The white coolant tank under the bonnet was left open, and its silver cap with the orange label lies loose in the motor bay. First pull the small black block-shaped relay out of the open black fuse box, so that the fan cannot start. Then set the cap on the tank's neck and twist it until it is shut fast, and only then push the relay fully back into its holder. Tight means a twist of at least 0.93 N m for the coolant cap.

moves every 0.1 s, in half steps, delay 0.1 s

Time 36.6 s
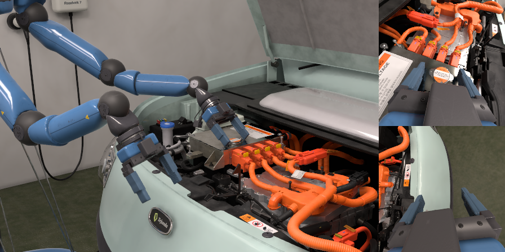C517 R485629537548582469432513428094e393606596 L539639655553564445428500430076e432591713

L498500499500500500460
L498500499500500500460
L500500500500500500490
L499500502500500500490
L499500502500500500490
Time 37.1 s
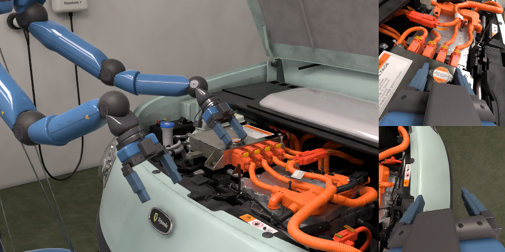C517 R485629537548582469432513428094e393606596 L539639655553564445428500430064e432592713

hold
L500500500
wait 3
L497482505500498500500
L495460511
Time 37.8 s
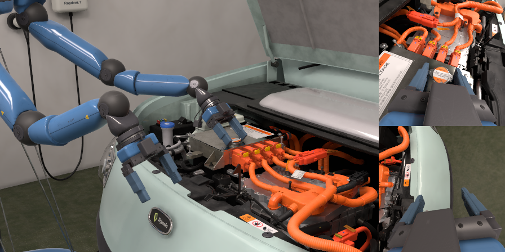C517 R485629537548582469432513428094e393606596 L539638655553564445428500430064e431593713

L493432519500494500500
L489416530500488500500
L479418556500484500500
L466432581500480500500
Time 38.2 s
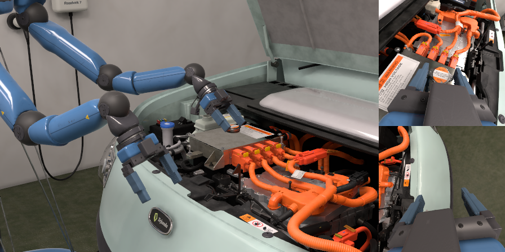C517 R485629537548582469432513428094e393606596 L537623660557564449433500426064e427600716

L459462600500478500500
L456488610500478500500
L455502616500478500500
L454502614500478500500
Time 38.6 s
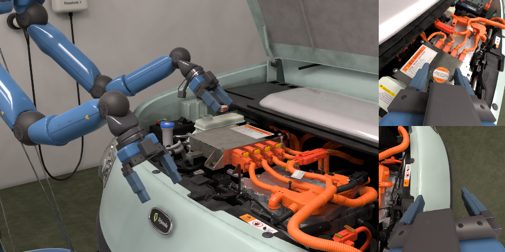C517 R485629537548582469432513428094e393606596 L527616686566564461448500414064e417612725

L458502602500482500500
L464502585500486500500
L476502562500492500500
L486502538500496500500
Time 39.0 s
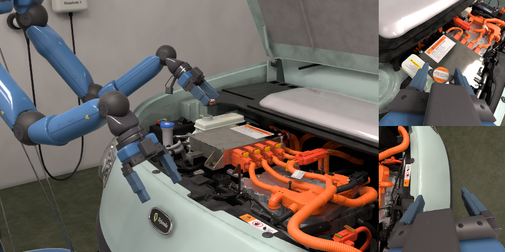C517 R485629537548582469432513428094e393606596 L520617704569564467457500410064e409619732

L493502519
L497500505
hold
hold
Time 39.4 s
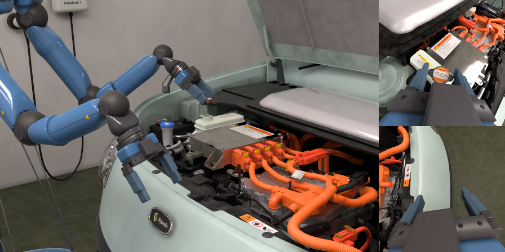C517 R485629537548582469432513428094e393606596 L518617708570564468458500409064e409620733

L498514499
L498530499
L498538499
L500536500
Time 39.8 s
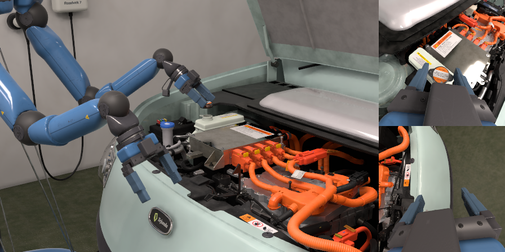C517 R485629537548582469432513428094e393606596 L518623707570564468458500409064e406621733

L498530499
L497522501
L500516500
L502514501
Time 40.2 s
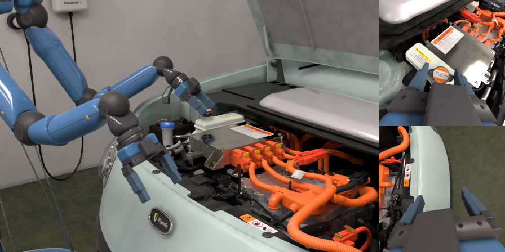C517 R485629537548582469432513428094e393606596 L518628707570564468458500409064e404622733

L503512499
L503508499
hold
L500504500
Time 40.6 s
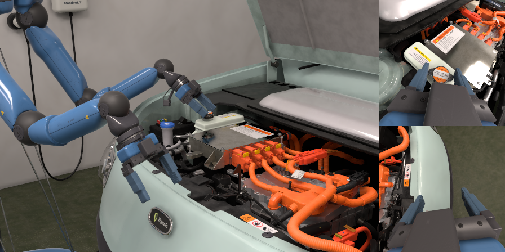C517 R485629537548582469432513428094e393606596 L519630707570564468458500409064e404622733

hold
hold
L500502500
L500498500500500500515
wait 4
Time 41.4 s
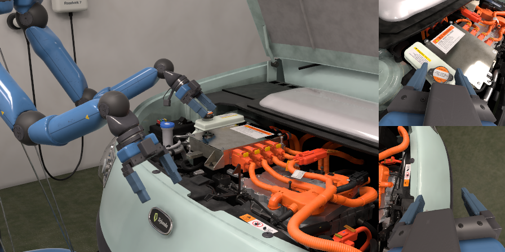C517 R485629537548582469432513428094e393606596 L519629707570564468458500409079e404622733

hold
L500500500501498503500
L499500502504488511500
L501502503506478519500
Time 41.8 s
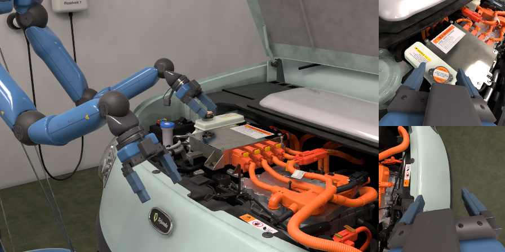C517 R485629537548582469432513428094e393606596 L519630707569567472462500408079e405622732

L500504504507466530500
L498504508509454540500
L496504507508448547500
L496504504503446548500
